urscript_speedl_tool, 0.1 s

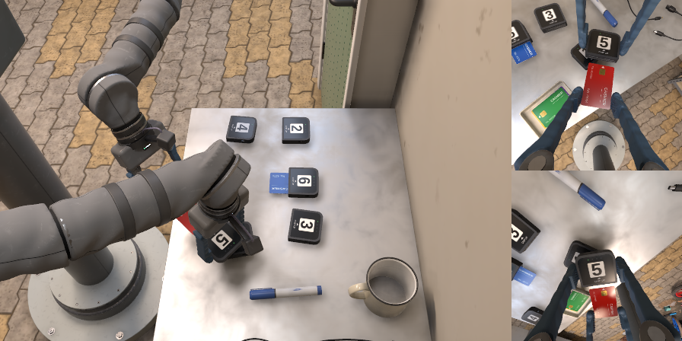R -106 814 412, -9 99 9, -69 0 -73, 68. L -195 803 494, 35 88 -33, -68 0 -73, 53. Camera 1702, -4 82 57, 100 5 0

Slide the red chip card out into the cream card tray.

speedl(in_tool([0.027, 0.042, -0.002, -0.04, 0.04, -0.30]), a=5) # right
rq_move(132) # right
speedl(in_tool([-0.024, -0.053, -0.013, -0.14, -0.09, 0.27]), a=5) # left
rq_move(159) # left
